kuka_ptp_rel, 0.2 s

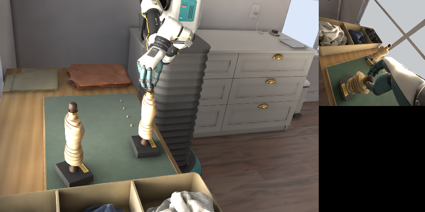R joints 49 3 81 -27 -103 42, 591 -333 306, 0 2 -100, 56 -83 -1, 17, tips 15 28 124, 23 59 125, 5 61 125, -9 41 57, -22 41 52. Torso joints 382. Base. Camera 1642 -699 822, -82 32 -47, 30 95 11

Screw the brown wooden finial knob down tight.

PTP_REL {A1 3.75, A2 -1.72, A3 -8.95, A4 -7.10, A5 -3.63, A6 15.24}
GRIP(2.4)
SET_ring({ring_x -0.9, ring_y 0.8, ring_z -1.4})
SET_little({little_x -0.4, little_y 1.4, little_z -1.4})
